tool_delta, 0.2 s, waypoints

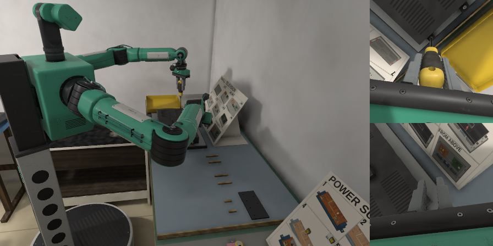R 105 546 1089, 24 70 67, 94 0 -34, 18. L -14 483 1464, 0 100 1, -72 -1 69, 33. Base. Camera 684, 1 45 89, 100 -3 0

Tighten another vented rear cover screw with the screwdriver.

R500500500 L499500497500500512467 B500500500
